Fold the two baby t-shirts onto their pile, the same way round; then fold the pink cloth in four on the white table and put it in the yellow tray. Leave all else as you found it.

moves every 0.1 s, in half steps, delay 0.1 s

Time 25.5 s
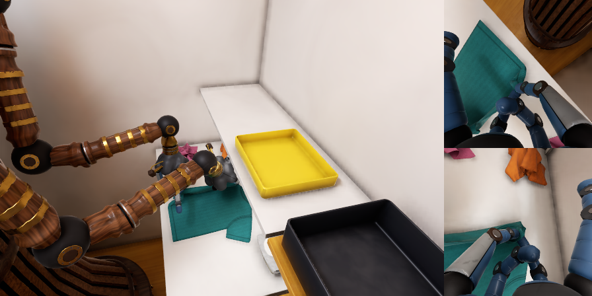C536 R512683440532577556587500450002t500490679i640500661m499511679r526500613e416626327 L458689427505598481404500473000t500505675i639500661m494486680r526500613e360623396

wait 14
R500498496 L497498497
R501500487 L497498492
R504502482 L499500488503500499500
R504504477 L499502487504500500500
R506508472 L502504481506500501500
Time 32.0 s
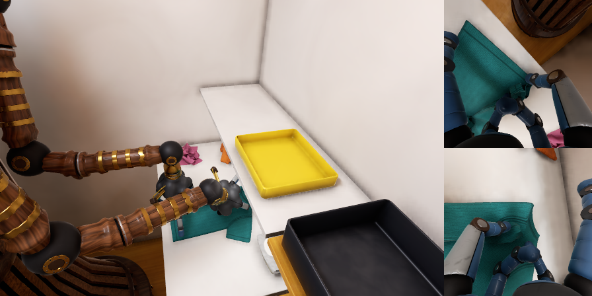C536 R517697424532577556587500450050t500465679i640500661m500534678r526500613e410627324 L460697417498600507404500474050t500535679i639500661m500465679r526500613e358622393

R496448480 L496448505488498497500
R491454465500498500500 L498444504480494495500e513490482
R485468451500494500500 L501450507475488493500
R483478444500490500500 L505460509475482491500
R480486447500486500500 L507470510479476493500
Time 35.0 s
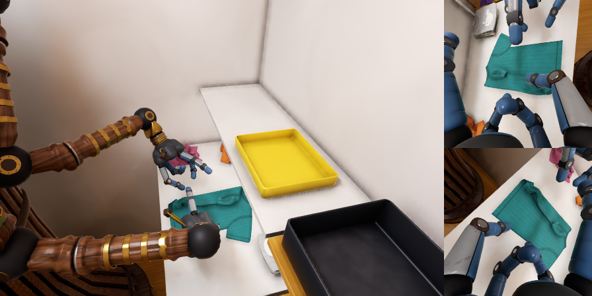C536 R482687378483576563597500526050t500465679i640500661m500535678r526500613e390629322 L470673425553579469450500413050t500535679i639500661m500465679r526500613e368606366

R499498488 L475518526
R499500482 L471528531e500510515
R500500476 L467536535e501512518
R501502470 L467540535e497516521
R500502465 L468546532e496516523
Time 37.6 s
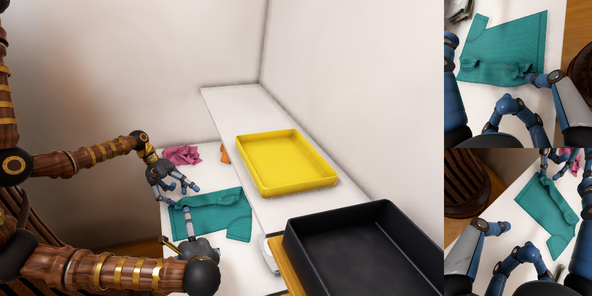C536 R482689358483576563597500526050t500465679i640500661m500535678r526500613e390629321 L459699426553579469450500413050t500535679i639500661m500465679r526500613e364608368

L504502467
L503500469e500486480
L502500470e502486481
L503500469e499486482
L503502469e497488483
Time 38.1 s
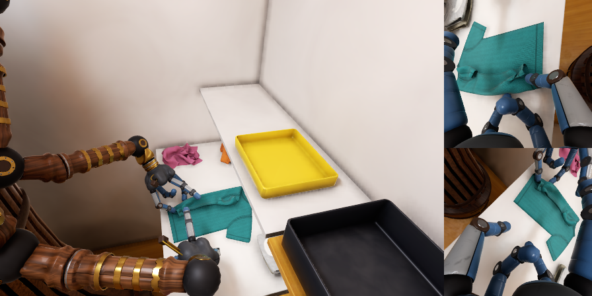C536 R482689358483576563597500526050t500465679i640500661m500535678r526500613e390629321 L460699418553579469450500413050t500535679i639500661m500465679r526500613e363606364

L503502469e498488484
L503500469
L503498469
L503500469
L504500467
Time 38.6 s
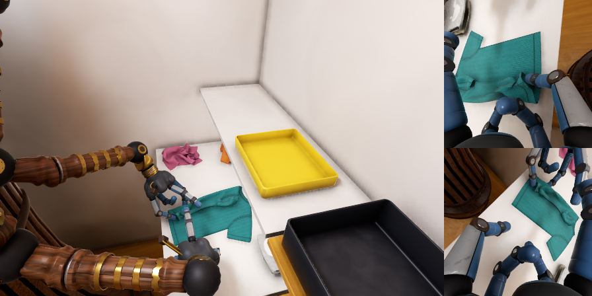C536 R482689358483576562597500526050t500465679i640500661m500535678r526500613e390629321 L462700408553579469450500413050t500535679i639500661m500465679r526500613e362601358

L503498469
L504494471
L507486475
L509478480e507482484
L508472486e510482483
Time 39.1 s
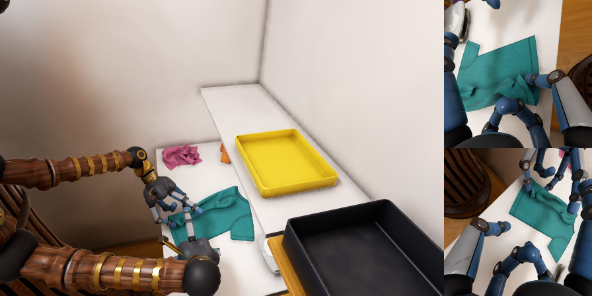C536 R482689358483576563597500526050t500465679i640500661m500535678r526500613e390629321 L464698401553579469450500413050t500535679i639500661m500465679r526500613e361599355

L505474494e514482484
L504478495e518480484
L503482497e514484489
L503486499e507492494
hold
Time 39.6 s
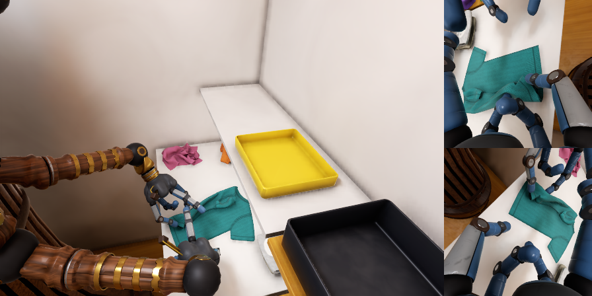C536 R482689358483576563597500526050t500465679i640500661m500535678r526500613e390629321 L466692398553579469450500413050t500535679i639500661m500465679r526500613e364594351

hold
hold
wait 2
Rt500497500m500498501
Rt500490500m500494501
hold
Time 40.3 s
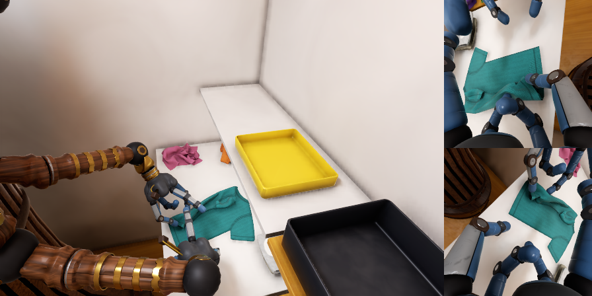C536 R482689358483576563597500526052t500461679i640500661m500533679r526500613e390629321 L466692398553579469450500413050t500535679i639500661m500465679r526500613e364593350

Rm500494501
Rm500494500
Rm500494500
Rm500494500
Rm500494500
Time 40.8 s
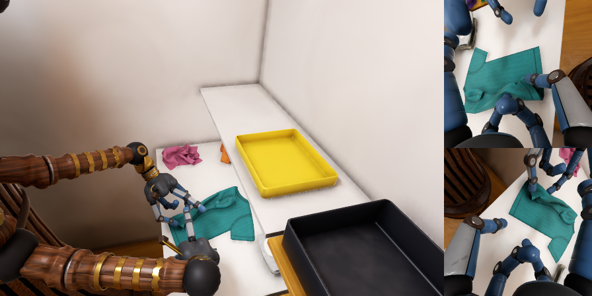C536 R482689358483576563597500526049t500455679i640500661m500524680r526500613e390629321 L466692398553579469450500413050t500535679i639500661m500465679r526500613e364593350

Rm500494500
Rm500494500
Rm500494500
Rm500493499
hold
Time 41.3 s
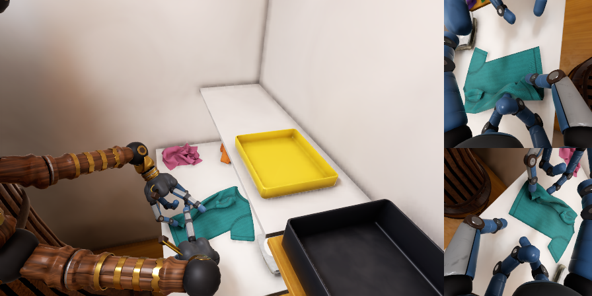C536 R482689358483576563597500526041t500455679i640500661m500515680r526500613e390629321 L466692398553579469450500413050t500535679i639500661m500465679r526500613e364593350

L497498503
R497496503497504501500m500499499 L498496505
R497496503494508504500 L498492510
R496496505491512505500 L497488516
R495496506490518507500 L496484523
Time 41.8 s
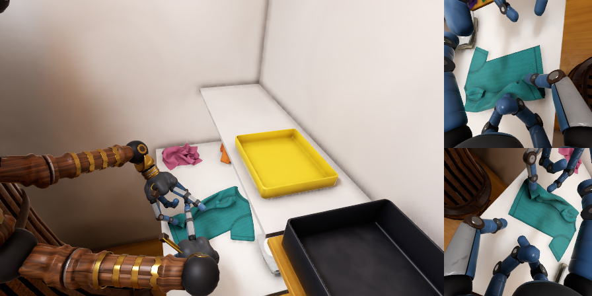C536 R482689358485578560598503520037t500455679i640500661m500512679r526500613e388629321 L466690400553579469450500413050t500535679i639500661m500465679r526500613e365594351

R493496510490522508500e485500513 L498482530
R492496512488524512500 L498480534
R493494510487526514500 L498480539
R493496510487528514500 L498480539e516510514
R493496510489528515500 L498482539e518510515
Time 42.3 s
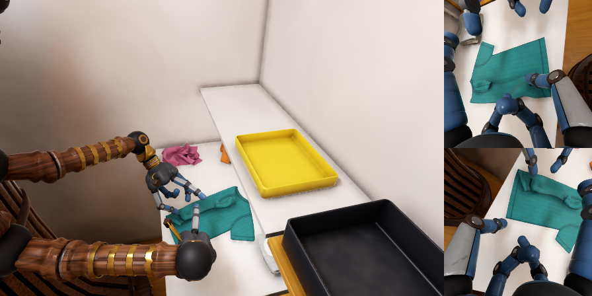C536 R481688360489583554599516496037t500455679i640500661m500512679r526500613e384629324 L466685409553579469450500413050t500535679i639500661m500465679r526500613e367596354

R492498512489526515500 L501484538e516512518
R492498512491526516500 L501486538e515516520
R492498514492526518500 L500488539e514516522
R492498512492526518500 L500490539e513516524
R492498512494524519500 L500492539e515516524
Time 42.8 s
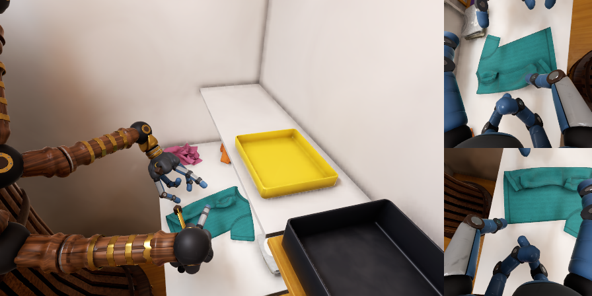C536 R479688363488586550592529472037t500455679i640500661m500512679r526500613e383629324 L467682418553579469450500413050t500535679i639500661m500465679r526500613e370599358

R492500512495524520500 L500494539
R492502512495524520500 L501492538
R491504511497524521500 L502492538
R491504511499524522500 L502494538
R492506512502524521500 L502496538
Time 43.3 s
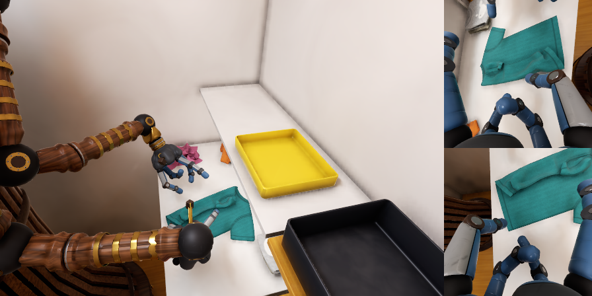C536 R477689366482585550573545449037t500455679i640500661m500512679r526500613e385629324 L468680430553579469450500413050t500535679i639500661m500465679r526500613e374605366

R492506512504524521500 L502494540e517516530
R490508513504524521500 L503494543e519516531
R489510515504524521500 L504496546e517518536
R487510518506526520500 L505496548e512522542
R488512521507526519500 L501498555e494534557
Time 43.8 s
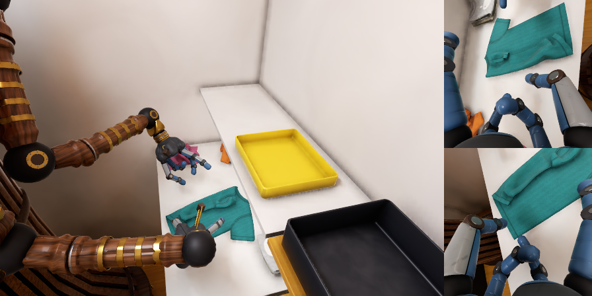C536 R475692370478579558548560436037t500455679i640500661m500512679r526500613e386629324 L469679442553579469450500413050t500535679i639500661m500465679r526500613e378610375

R485516528507526519500 L503500563e474548578
R483516538507526519500 L502504569e457556595
R481518542505522513500 L501508566e450552600
R481518542504518511500 L500508559e463538587
R486512535505514509500 L499506546e481522562
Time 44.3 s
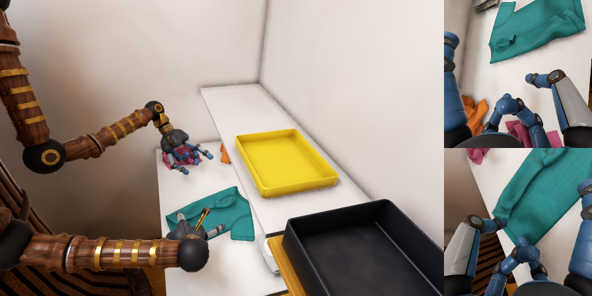C536 R471697381480572566523569432037t500455679i640500661m500512679r526500613e383629326 L470681459553579469450499413050t500535679i639500661m500465679r526500613e368622399

R492508523505510504500 L501504531e485516548
R495506511502506501500 L500502515e487510529
L498500504
hold
hold
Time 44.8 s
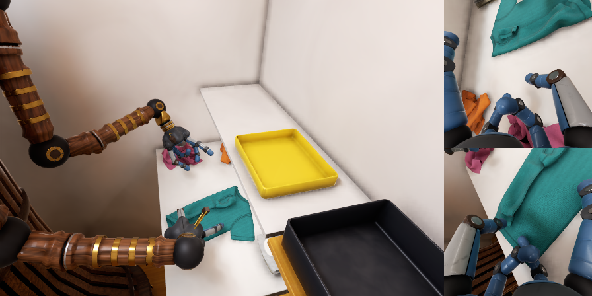C536 R470698384482571568518571432037t500455679i640500661m500512679r526500613e381628327 L471682463553579469450500413050t500535679i639500661m500465679r526500613e366625405

R498498499
hold
R497496503496500498500
R496492505492502499500
R492488507486504496500
R491486511483504494500
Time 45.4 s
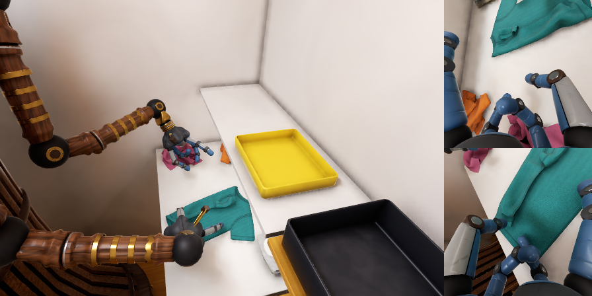C536 R470697385483574566518568429037t500455679i640500661m500512679r526500613e378628328 L471682463553579469450500413050t500535679i639500661m500465679r526500613e366625405

R488488517476504494500
R489490519472506494500
R488492521472506494500
R489496519472506494500
R489502519470506493500
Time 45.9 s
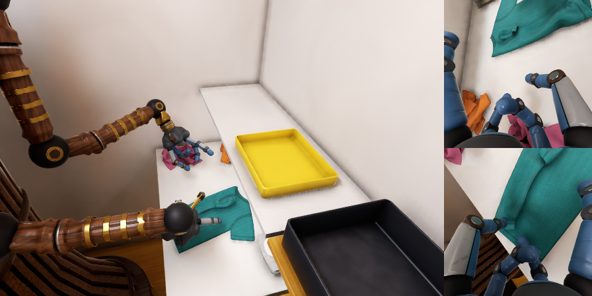C536 R467695389490588547517548414037t500455679i640500661m500512679r526500613e373627329 L471682463553579469450500413050t500535679i639500661m500465679r526500613e366625405

R489506519472506494500
R490510517476504496500
R492512512480504495500
R494512508485504495500 L498498499
R495508506488502497500
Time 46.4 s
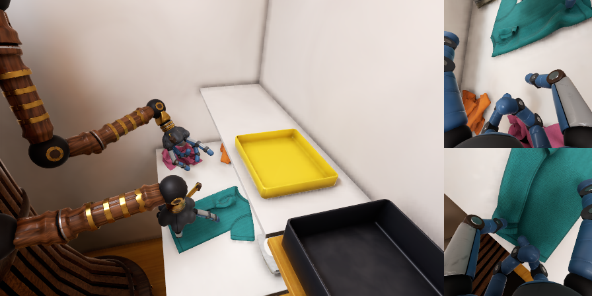C536 R466698392496596527515528405037t500455679i640500661m500512679r526500613e374628329 L471682463553579469450500413050t500535679i639500661m500465679r526500613e366625405

hold
R498500499
hold
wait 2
Rt500507502m500493497
Rt500508502
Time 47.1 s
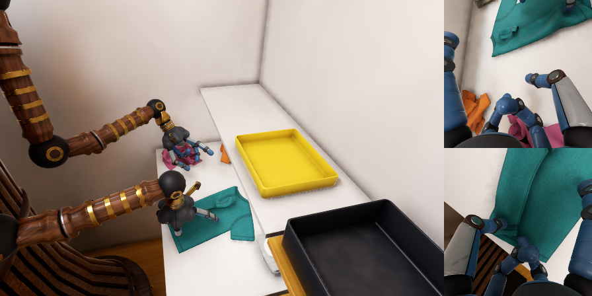C536 R465699393497597522514522404037t500455679i640500661m500512679r526500613e375628329 L471682463554579469450500413050t500535679i639500661m500465679r526500613e366625405

Rt500508502
Rt500509501
Rt500509501
Rt500509501
Rt500508501
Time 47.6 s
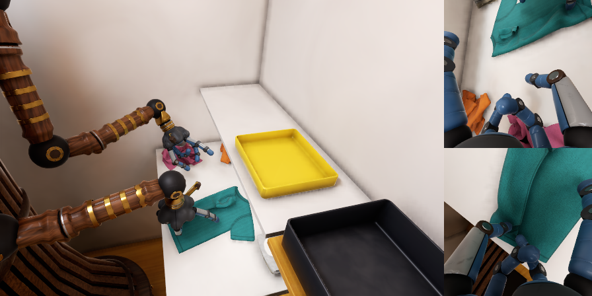C536 R465699393497597522514523404016t500470683i640500661m500505676r526500613e375628329 L471682463553579469450500413050t500535679i639500661m500465679r526500613e366625405

Rt500510499
Rt500514496
Rt500517494
Rt500515493
Rt500510495
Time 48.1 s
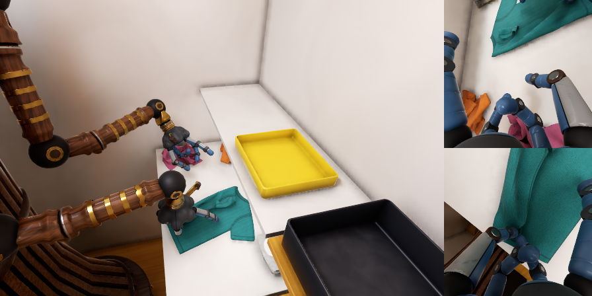C536 R465699393497597522514523404000t500490679i640500661m500507677r526500613e375628329 L471682463553579469450500413050t500535679i639500661m500465679r526500613e366625405

hold
hold
R498494499
R498488499
R498482499
R499476497
